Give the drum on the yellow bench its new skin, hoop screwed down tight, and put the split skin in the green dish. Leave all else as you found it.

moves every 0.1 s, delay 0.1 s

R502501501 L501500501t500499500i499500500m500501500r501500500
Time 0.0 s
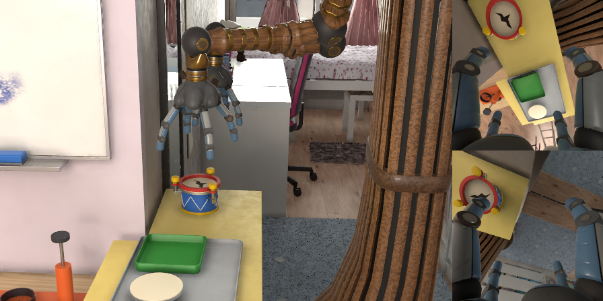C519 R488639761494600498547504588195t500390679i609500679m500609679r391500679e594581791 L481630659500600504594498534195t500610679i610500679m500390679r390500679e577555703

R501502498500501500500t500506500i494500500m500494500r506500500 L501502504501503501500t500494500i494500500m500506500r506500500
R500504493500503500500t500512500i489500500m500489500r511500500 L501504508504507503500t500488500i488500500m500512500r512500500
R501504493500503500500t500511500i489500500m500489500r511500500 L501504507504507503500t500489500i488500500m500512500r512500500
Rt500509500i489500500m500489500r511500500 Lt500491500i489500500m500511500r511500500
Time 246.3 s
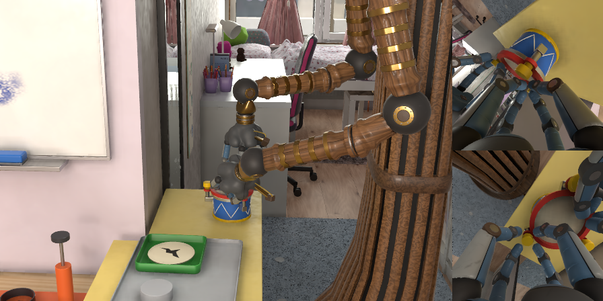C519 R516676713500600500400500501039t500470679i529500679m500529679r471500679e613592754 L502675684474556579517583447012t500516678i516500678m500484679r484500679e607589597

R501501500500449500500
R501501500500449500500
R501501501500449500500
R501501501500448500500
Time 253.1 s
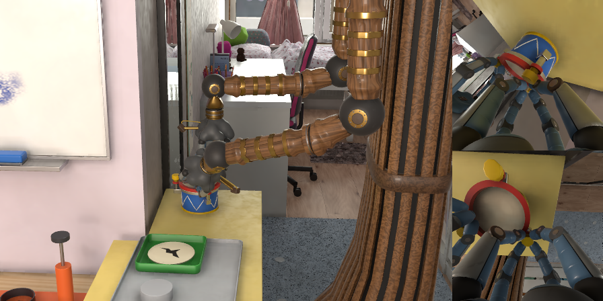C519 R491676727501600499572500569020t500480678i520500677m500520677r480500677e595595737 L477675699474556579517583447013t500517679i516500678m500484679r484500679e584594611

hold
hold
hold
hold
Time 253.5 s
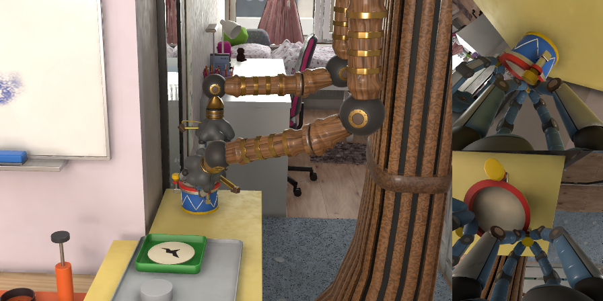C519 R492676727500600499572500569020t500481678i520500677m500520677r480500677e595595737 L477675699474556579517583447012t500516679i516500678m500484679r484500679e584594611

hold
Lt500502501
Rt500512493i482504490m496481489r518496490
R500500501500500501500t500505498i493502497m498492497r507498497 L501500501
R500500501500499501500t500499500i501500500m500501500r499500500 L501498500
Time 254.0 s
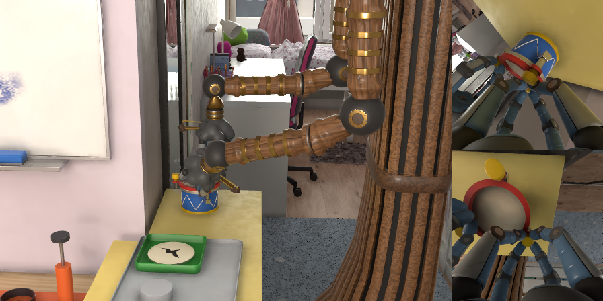C519 R491676727500600499572500570020t500480678i520500677m500520678r480501678e595595737 L477674699474556579517583447012t500516679i516500678m500484679r484500679e584594611

R501500501500498500500t500499500 L501496500
R501499501500498500500t500498499i501500499m500501499r499499499 L502494499t500502500i502500500m500498500r498500500
R501493501t500498499i502500499m500501499r498499499 L502492499t500507499i508500500m500493500r492500500
R501485501500499500500t500495500i505500500m500505500r495500500 L502490498t500512499i513500500m500487500r487500500
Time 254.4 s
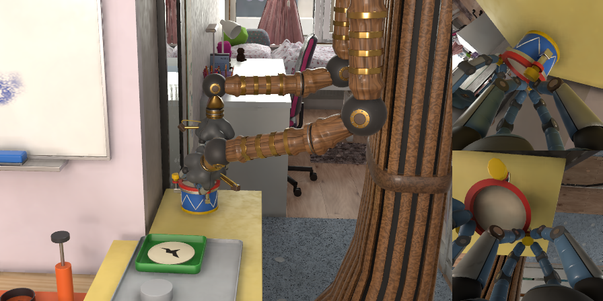C519 R491675727500600500570501571025t500478677i522500677m500522678r478500677e596595737 L477672698474556578517583446018t500519679i518500678m500482679r482500679e586594610

R501479501500496501500t500492501i508500501m500509500r492500501 L502484496499497499500t500516499i517500500m500483500r483500500
R501476501501490503500t500496501i504500501m500505501r496500501 L503480493499494497500t500517500i519500501m500481500r481500500
R502473504503478507500t500493501i508500501m500507501r492500501 L503477490499492496500t500517500i519500501m500481500r481500500
R502472507504466511500t500489501i511500501m500511501r489500501 L503476488498491496500t500517500i519500500m500481500r481500500
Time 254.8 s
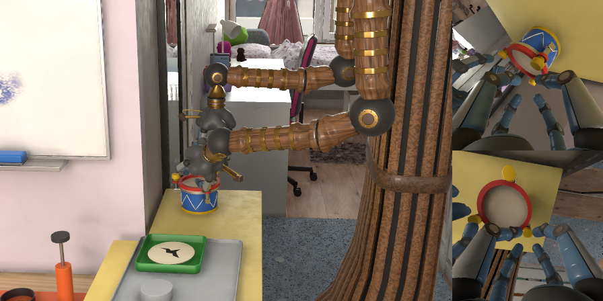C519 R491664727494600501556502583039t500471679i529500678m500529678r471500678e600595737 L478663694470558575525581447058t500540679i538500679m500462679r462500678e592593607

R503473512506460512500t500484501i516500501m500516501r484500501e525498509 L503476484498489495500t500518500i519500500m500481500r481500500
R502476517509460512500t500482500i518500500m500518500r482500500e526497512 L502475480498486495500t500518500i519500500m500481500r481500500
R501480522511460512500t500482500i519500500m500519500r481500500 L501476473499483494500t500514500i515500500m500485500r484500500
R501484526513460512500t500483500i519500500m500519500r481500500 L500477465499480494500
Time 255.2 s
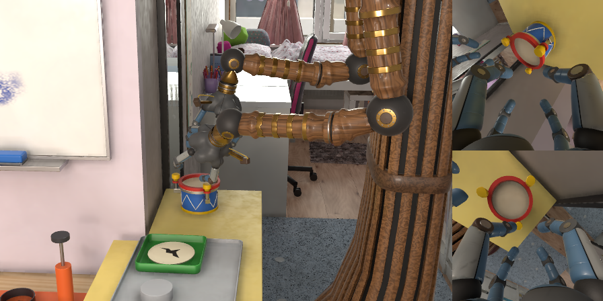C519 R491652734474597504498495600079t500450679i548500679m500549679r452500679e614593741 L478652684460563566542577452102t500561679i560500679m500440679r440500678e602591603

R501488529516461512500t500485500i517500500m500516500r484500500 L500479460500479495500i505500500
R501490530518462512500 L500480460501479495500
R502491531519463512500e528489524 L500482461502479496500
R502493531521464511500e527487529 L500484465502481498500
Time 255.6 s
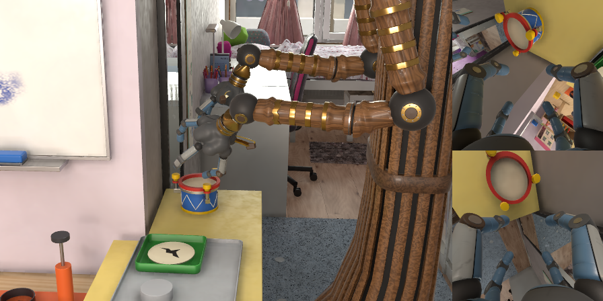C519 R491646747455589507447466578109t500435679i564500679m500564679r436500679e627588749 L477643665446566552561573470109t500564679i565500679m500436679r435500678e615588604

R501493531523466511500r499500500e525486531 L500489474501485499500
R501493531525467511500e524484534 L500493483501490500500
R501493531527467511500e522481538 L500497492501495500500
R501493531528469510500e519479539 L501500498500498500500
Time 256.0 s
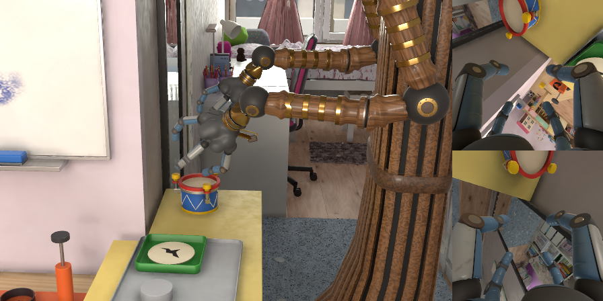C519 R490642760437577511427436525110t500435679i565500679m500564679r436500679e638581766 L476639656439566545566573481109t500564679i565500679m500436679r435500678e621586606

R501495526525474509500e513482533
R502497521521480507500e509486523
R502499513513489505500
hold
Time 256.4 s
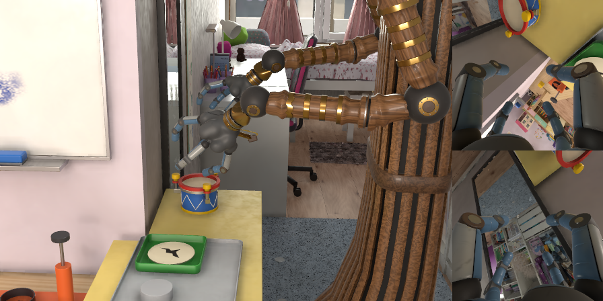C519 R490639769426566512433428482110t500435679i565500679m500564679r436500679e643573780 L476639656439566544566573482109t500564679i565500679m500436679r435500678e621585606

R501502501
R501502501500500500500
hold
hold
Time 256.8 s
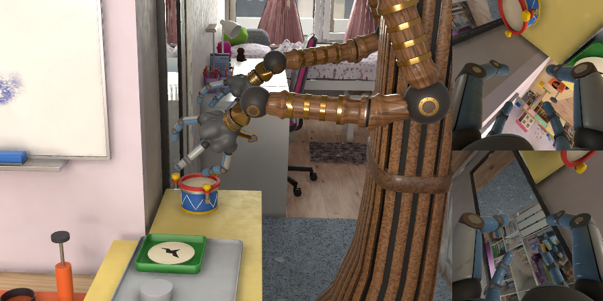C519 R490639769426566512433428481110t500435679i565500679m500564679r436500679e643573780 L476639655439566544566573482109t500564679i565500679m500436679r435500678e621585606

hold
hold
R501503501
hold
hold
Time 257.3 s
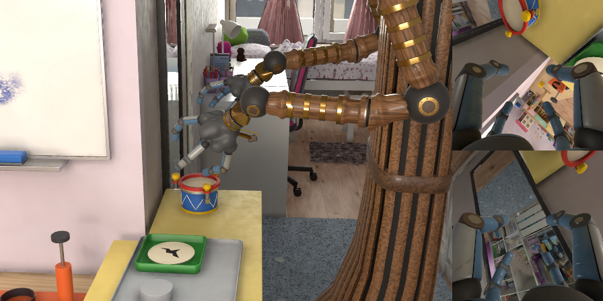C519 R490639769426566512433428481110t500435679i565500679m500564679r436500679e643573780 L476639655439566544565573482109t500564679i565500679m500436679r435500678e621585606

R501502502
hold
R501502501
hold
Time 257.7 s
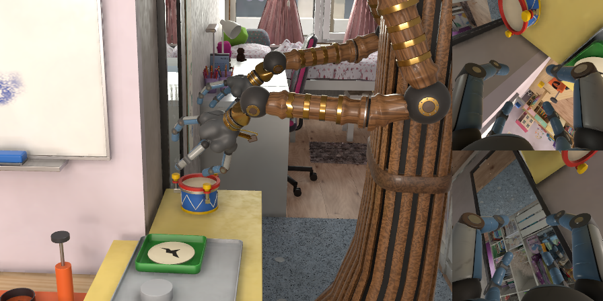C519 R490639769426566512433428481110t500435679i565500679m500564679r436500679e643573780 L476639656439566544565573482109t500564679i565500679m500436679r435500678e621585606

hold
hold
hold
hold
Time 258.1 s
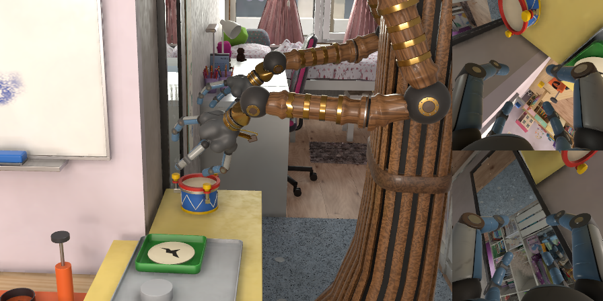C519 R490639769426566512433428481110t500435679i565500679m500564679r436500679e643573780 L476639655439566544565573482109t500564679i565500679m500436679r435500678e621585606

hold
hold
hold
hold
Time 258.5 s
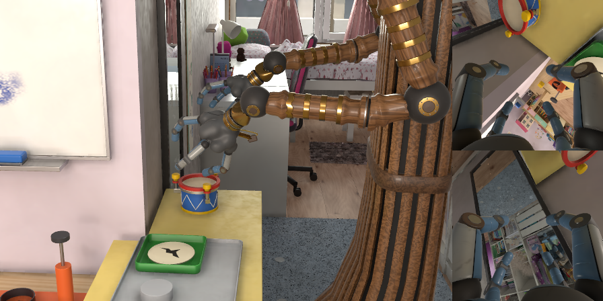C519 R490639769426566512433428481110t500435679i565500679m500564679r436500679e643573780 L476639655439566544565573482109t500564679i565500679m500436679r435500678e621585606

done
